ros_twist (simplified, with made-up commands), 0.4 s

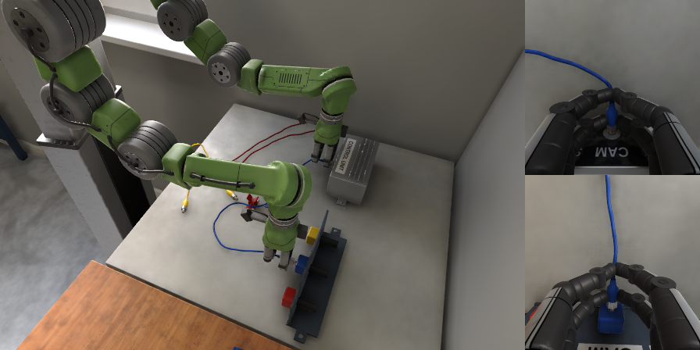R 488 -303 41, 0 0 -100, 17 99 0, 0, tips 19 -2 145, 18 8 147, -18 11 145, -18 -12 145. L 577 37 42, 0 0 -100, 27 96 0, 0, tips 18 4 147, 18 -6 145, -18 -12 146, -18 11 145. Base. Camera 504 -730 773, -10 67 -73, 99 15 1

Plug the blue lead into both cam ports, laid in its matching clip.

right_twist: {linear: {x: 0.030, y: -0.007, z: 0.003}, angular: {x: 0.00, y: -0.01, z: 0.00}}
right_gripper: {position: 0.000}
right_thumb: {thumb_x: 0.000, thumb_y: 0.000, thumb_z: 0.000}
right_index: {index_x: 0.000, index_y: 0.000, index_z: 0.000}
right_middle: {middle_x: 0.000, middle_y: 0.000, middle_z: 0.000}
right_ring: {ring_x: 0.000, ring_y: 0.000, ring_z: 0.000}
left_twist: {linear: {x: 0.030, y: -0.007, z: 0.003}, angular: {x: 0.00, y: 0.00, z: 0.00}}
left_gripper: {position: 0.000}
left_thumb: {thumb_x: 0.000, thumb_y: 0.000, thumb_z: 0.000}
left_index: {index_x: 0.000, index_y: 0.000, index_z: 0.000}
left_middle: {middle_x: 0.000, middle_y: 0.000, middle_z: 0.000}
left_ring: {ring_x: 0.000, ring_y: 0.000, ring_z: 0.000}
cmd_vel: {linear: {x: -0.001, y: 0.000}, angular: {z: 0.000}}
